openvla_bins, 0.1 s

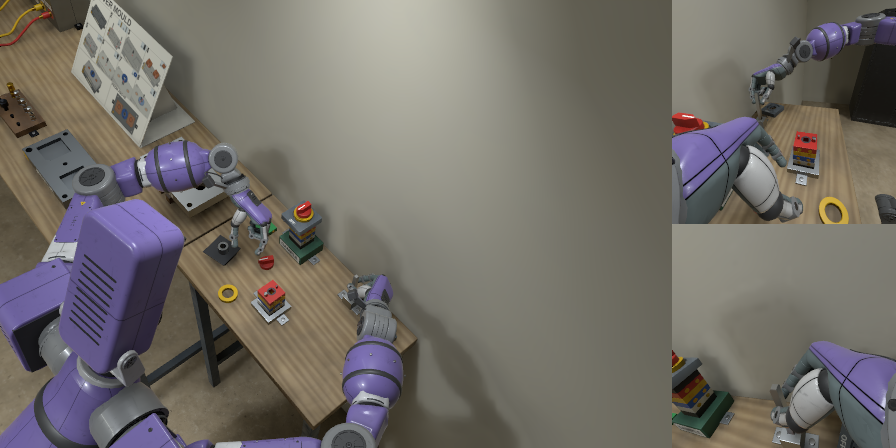R 49 144 1420, -55 -6 83, 74 -49 45, 3, tips 15 33 124, 16 59 125, 7 43 74, -10 41 66. L -215 55 1432, -24 89 38, -95 -30 10, 28, tips 15 -16 125, 15 -74 125, 6 -43 74, -10 -40 66. Base. Camera 1310, 9 -60 -80

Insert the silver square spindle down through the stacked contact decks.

128 128 128 128 128 128 0 127 129 128 128 127 128 128 128 128 128 128 128 120 122 134 126 118 118 70 128 127 128 128 128 128 128 128 128 128 128 128 128 128 128
